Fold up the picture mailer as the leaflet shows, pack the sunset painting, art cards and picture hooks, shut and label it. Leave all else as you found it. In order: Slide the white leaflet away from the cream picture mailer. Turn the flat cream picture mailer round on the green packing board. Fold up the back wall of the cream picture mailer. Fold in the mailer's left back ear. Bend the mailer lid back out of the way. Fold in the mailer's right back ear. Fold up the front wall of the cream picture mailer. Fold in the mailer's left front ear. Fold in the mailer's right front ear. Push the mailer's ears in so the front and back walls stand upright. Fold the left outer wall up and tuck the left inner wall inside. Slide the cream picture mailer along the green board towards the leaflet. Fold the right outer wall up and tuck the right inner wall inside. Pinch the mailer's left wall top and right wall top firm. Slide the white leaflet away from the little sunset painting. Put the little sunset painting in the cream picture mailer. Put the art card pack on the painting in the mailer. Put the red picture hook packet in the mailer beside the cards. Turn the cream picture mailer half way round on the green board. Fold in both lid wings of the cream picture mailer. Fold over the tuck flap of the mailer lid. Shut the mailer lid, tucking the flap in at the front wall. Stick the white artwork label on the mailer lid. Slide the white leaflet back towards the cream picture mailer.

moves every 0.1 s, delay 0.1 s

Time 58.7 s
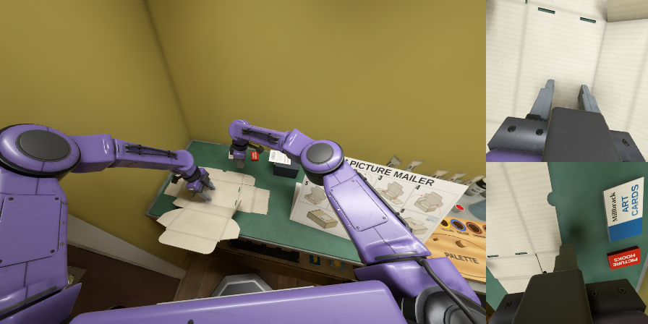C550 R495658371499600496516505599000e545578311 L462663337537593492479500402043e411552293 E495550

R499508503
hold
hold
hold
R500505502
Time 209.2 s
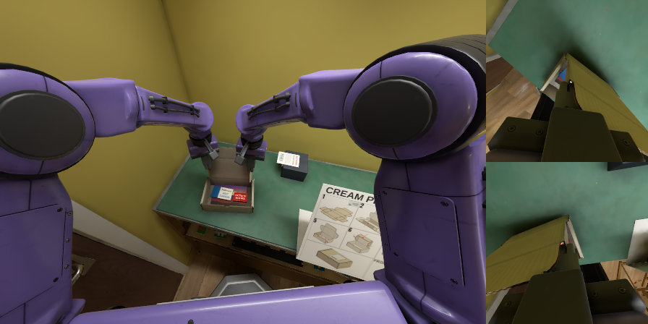C550 R505623342502600499596498473002e538520282 L464623345498600499594502535002e445523279 E495550

R494500503500523499500e500504505 L495500498499523499500
R494500503500523499500e500504505 L494500498500523499500e488500501
R495500503500523499500e500504505 L494500499499523498500e488500501
R496500503500519500500 L495500500499522498500e488501501
R499500500500502501500 L495500500499520499500e487502502
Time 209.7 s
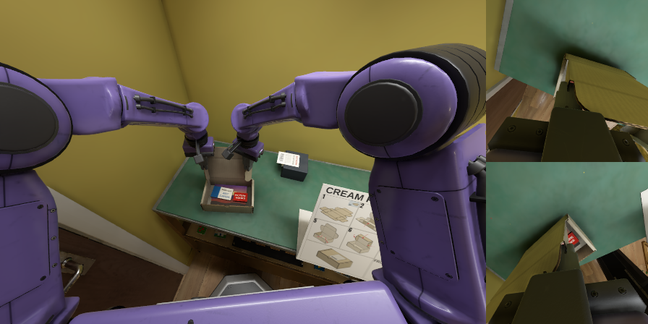C550 R503623343503600498581496442002e537522284 L461623345500600499600500501002e440522279 E495550

R503500498500483501500 L496500500500517499500
R507500496500469502500 L496500500500514499500
R508500496500465502500 L497500500500513499500
R509500497500464502500 L497500501500513499500
R509500497499463502500 L497500501500514499500
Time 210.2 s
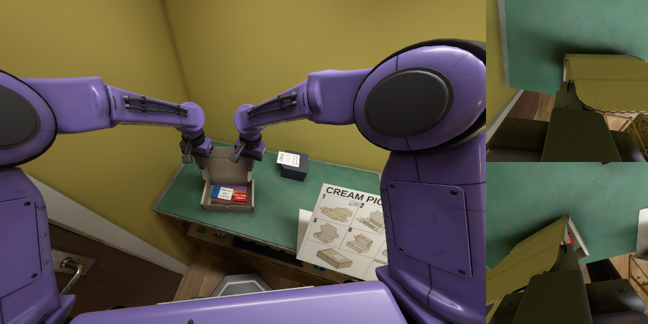C550 R505623343501600500595499468002e542521285 L459623345501600499597499476002e434523279 E495550

R509500498499463502500 L497500501500514499500
R509500499499463502500 L497500501500514500500
R509500500499464502500 L497500501500514499500
R509500501499465502500 L497500501500513499500
R507500501499474502500 L497500501500511499500
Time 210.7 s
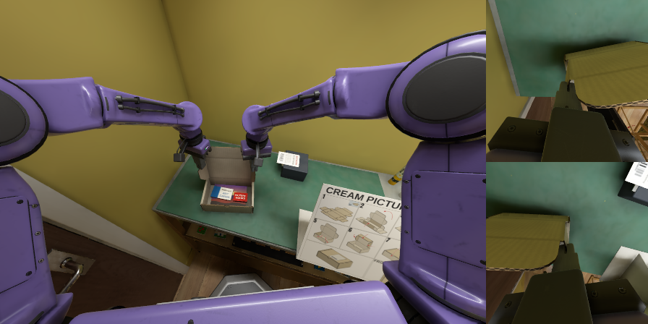C550 R509623342498600500597502523002e553521288 L458623345502600498590498456002e430524280 E495550

R504498501499484501528 L498498501500508500528
R503485499500492500500 L497485500500506500500
R503473498500495500500 L496473499501505500500
R503474497500496500500 L497474498501504499500
hold
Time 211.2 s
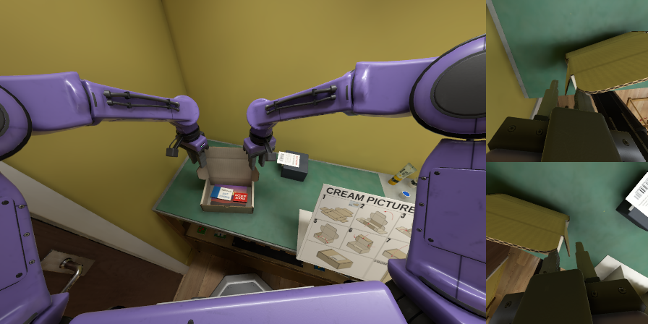C550 R511618342497600499590503544030e559521288 L457618345502600498584497446030e428523279 E495550

hold
hold
R500501502
hold
hold
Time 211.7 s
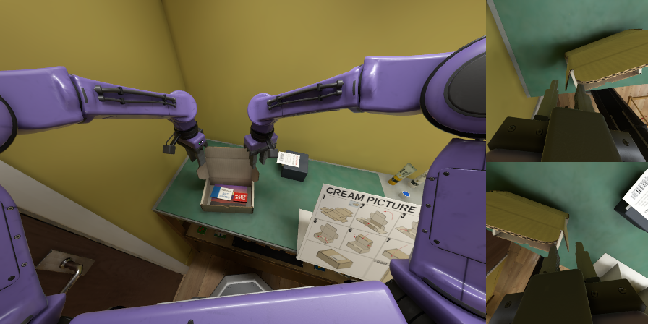C550 R511616342497600498589503545030e560520287 L457616345503600498583497445030e426522277 E495550

hold
hold
hold
hold
hold
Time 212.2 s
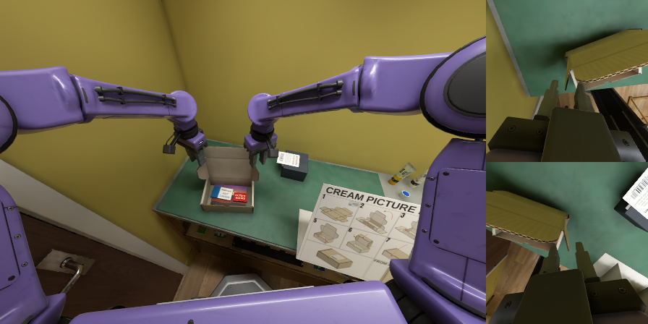C550 R511616342497600498589503545030e560520287 L456616345503600498583497445030e426522277 E495550

R501489492 L500502495500496501500
R503479486 L501506490500491501500
R504474483 L501510483500486501500
R504477484500497500500 L502513478500482501500
R502485490500481500500 L502514476501480501500
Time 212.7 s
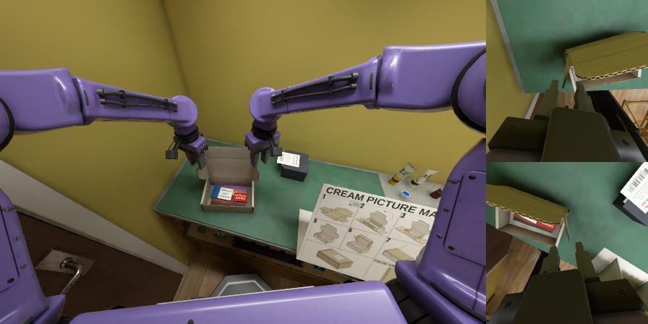C550 R512609338497600499589503545030e562517283 L457618342502600499589498455030e428521276 E495550

R501493495501462500505 L501516476500479501497
R500499500501448501500 L501516477500479501500
R500501501501443501509 L501518477500480501500
R500500501501443501500e525519516 L502523477500482501500
R499498500502446501505 L501530478500486501500
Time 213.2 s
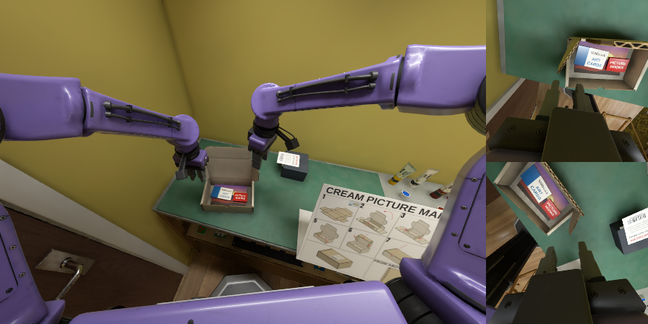C550 R512607336497600498546503589039e570519284 L457625331501600500599499484027e434516272 E495550

R494493503501462501500 L500540482
R487488509501480500500 L500545486500496500506
R476483517 L499539490
R468481524500499499500 L499528494500500500505
R466485529499500498500 L499523497
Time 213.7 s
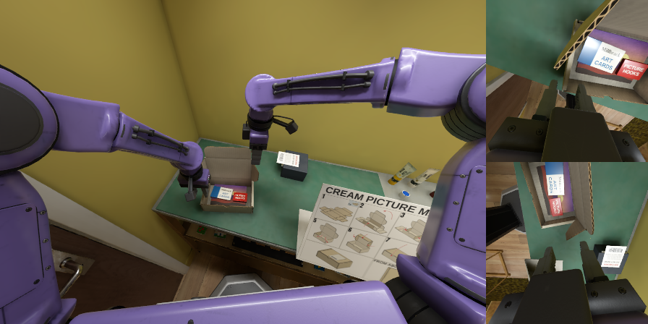C550 R507602340498600499505502600044e572523289 L457642325500600500600500495034e439520276 E495550

R468492531 L500526498
R477498525 L500530499
R486500517500501499500 L500531500
R494500508 L500521501
L501510500
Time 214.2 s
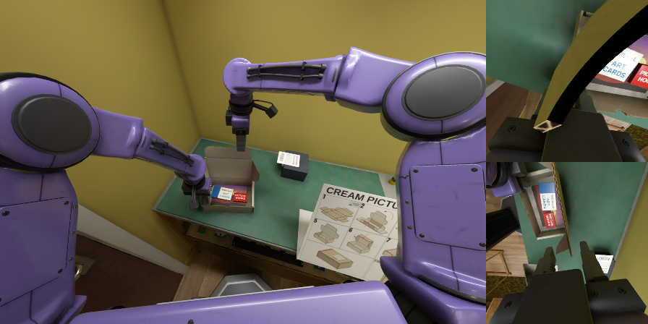C550 R497599350500600497506503600044e557528295 L458654324500600499600500494034e442526282 E495550

hold
L500500499
hold
hold
L500500500
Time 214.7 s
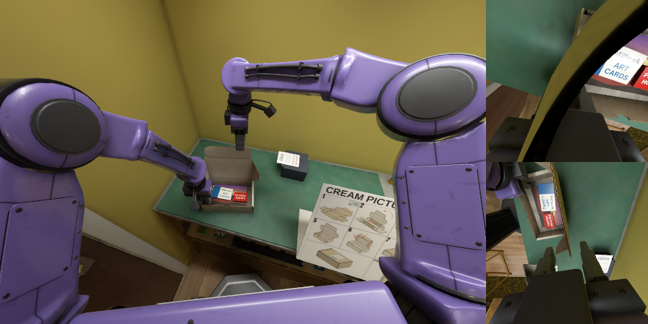C550 R496599351500600497506503600044e556529296 L457655324500600500600500494034e442528284 E495550

R500505500
R500514500499499500500 L501499499500499500500
R500523500 L501500499500499500494
R500527500e502512509 L501500500
R501523500499500500500e503510508 L500500501500500500494
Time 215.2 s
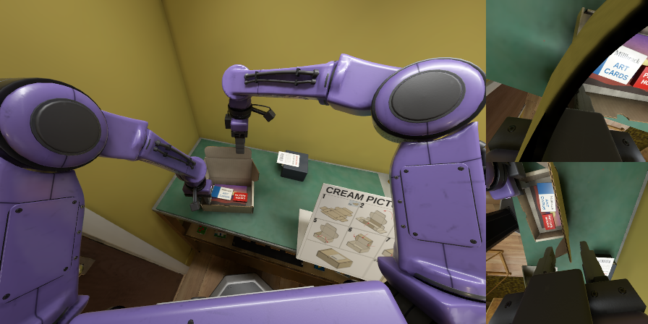C550 R496604351500600497505503600044e556530297 L458655324500600500600500495028e443528284 E495550

R501514500e502506505
L500499500500500500494
L500500499
L500500499500500500494
R499500500500500500494
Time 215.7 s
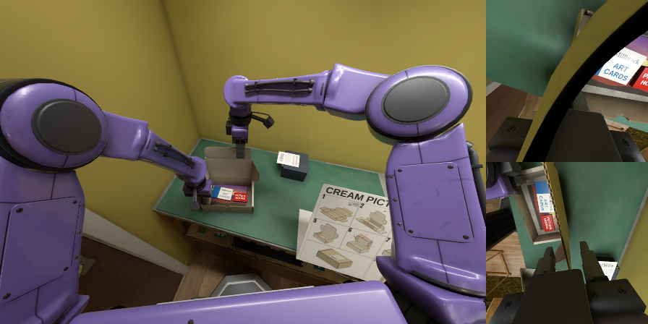C550 R496609351500600496505504600044e556533299 L458655324500600500600500495012e443528284 E495550

R500500500 L500500500500500500497
R500500500500500500494
L500501500500500500497
R500500500500500500494
hold
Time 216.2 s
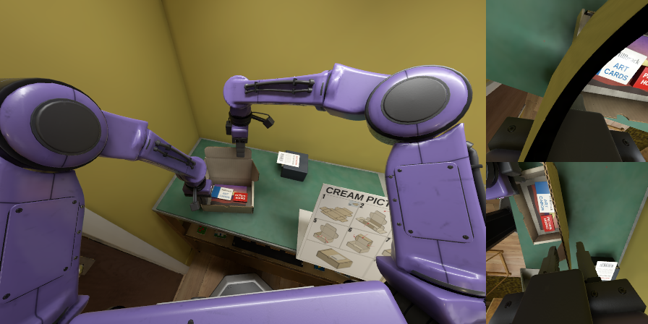C550 R496609351500600496505504600026e556533299 L458655324500600500600500495009e443528284 E495550

R500500500500500500494
hold
R500500500500500500494
hold
R500500500500500500495
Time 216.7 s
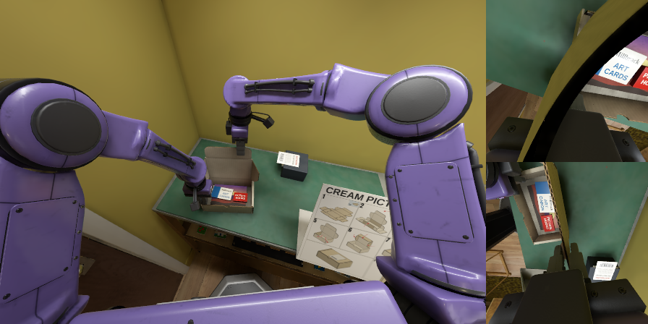C550 R496609351500600496505504600014e556533299 L458655324500600500600500495009e443528284 E495550

hold
R500500501500500500497
hold
R500500501500500500497
hold
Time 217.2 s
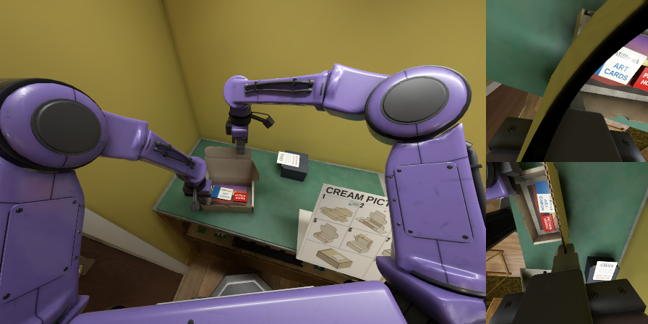C550 R496609351500600496505504600002e556533299 L458655324500600500600500495009e443528284 E495550

hold
R500500500500500500504
hold
Re505504503
Re509509506
R500500501502500500500e512509506
R500500503509500500500e512500500
R500501505516500500500
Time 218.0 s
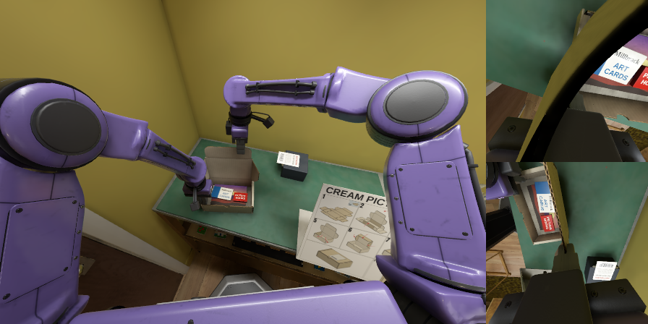C550 R496609351500600497505503600002e558535300 L458655324500600500600500495009e443528284 E495550

R500502507521500499500
R500503508523500499500
R501505509524500499500
R501506509525500499500
R501507509524500499500
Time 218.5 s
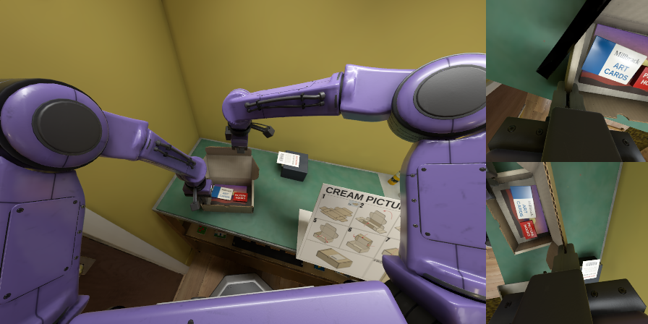C550 R496610354501596527505473596002e561529296 L458655324500600500600500495009e443528284 E495550

R501508508524500498500e482482483
R501510508523501498500
R501511509523501498500
R501512509523501498500
R501513508523501497500e454494481
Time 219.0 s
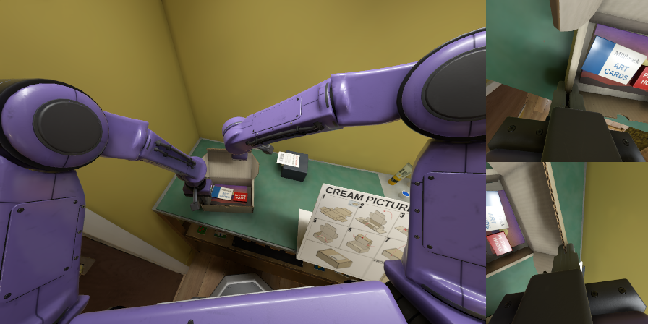C550 R496614357502580559504440580002e553521288 L458655324500600500600500495009e443528284 E495550

R502514508523502497500e457503488
R502515508522502497500e468513502
R502516509522502497500e479521516
R502516509522502497500e487528525
R502517509523502498500e490534530
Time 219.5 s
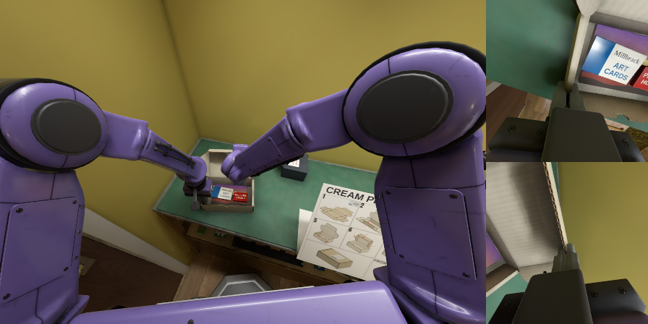C550 R497619361503555583503416555002e538522285 L458655324500600500600500495009e443528284 E495550

R502518508523501498500e491540531
R502518508523501498500e492545531
R501515505520501498500e499543529
R501501495509501499500e512521518
R500487485499501500500e520496505
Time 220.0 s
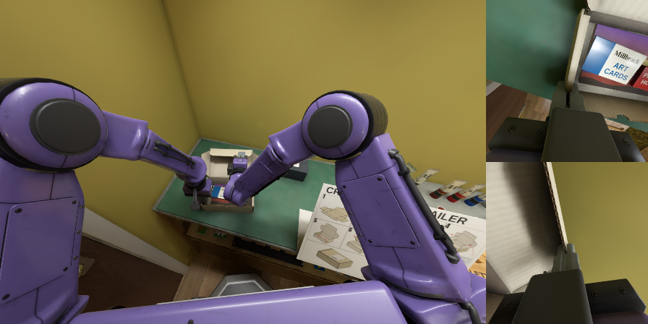C550 R497626364504525597501403525002e535538297 L458655324500600500600500495009e443528284 E495550

R500485485495501500500
R500491491
hold
hold
R501499499499501500500
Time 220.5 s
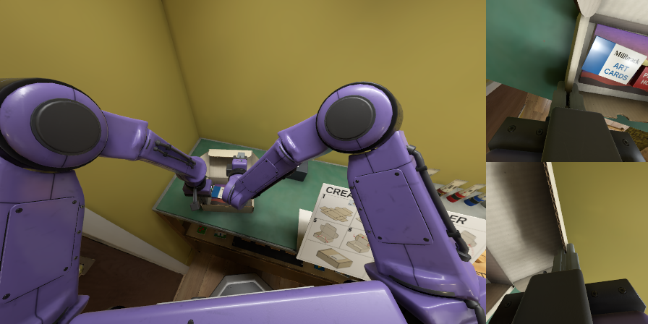C550 R496622359504528596501404528002e540537298 L458655324500600500600500495009e443528284 E495550

R501492490495501500500
R500485479491501500500
R500482470488501500500
R499483467488501500500
R499487465487501501500e519480488
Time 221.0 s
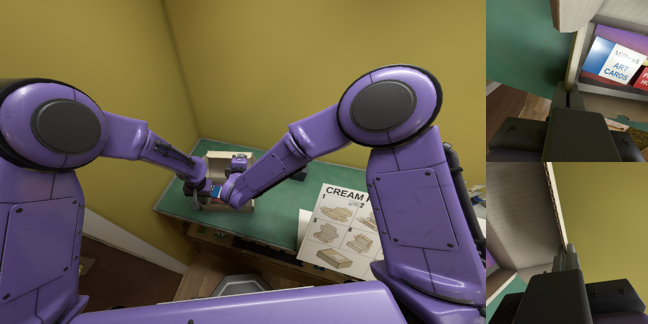C550 R496617352504538592502407538002e544531295 L458655324500600500600500495009e443528284 E495550

R499491466488501501500e517485490
R499495476491500500500
R500496486495500500522 L500501500500500500523
R500489484494500500500
R501480476490500501500 L500499500
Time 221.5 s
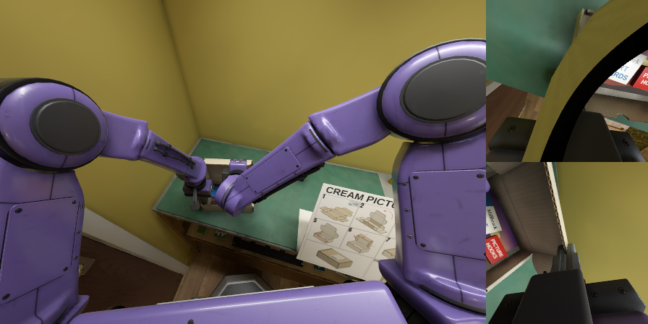C550 R496613341505550586502414550020e550524291 L458655324500600500600500495009e443528284 E495550

R510482475486500501500 L500488500
R523491482484500501495e548495495 L498474500500499500524
R536500488481501501500e560504498 L491458502501495500500
R544503490479501501494e569510497 L482451504500491500506
R545505490477501502500 L473449505500485499500
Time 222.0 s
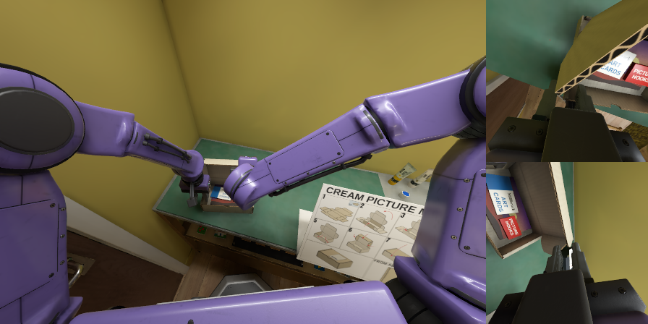C550 R504608332504568573504427568013e566521287 L456646324500600500600500498038e441523280 E495550

R541506491477501503496 L469451507499482499506e475478474
R531510497477502505500 L474460511499480497500
R520513503478504508500 L484470515498479496504
R513515509479506510500 L494477519497479494500
R510515511479507510500 L499481522497479493503
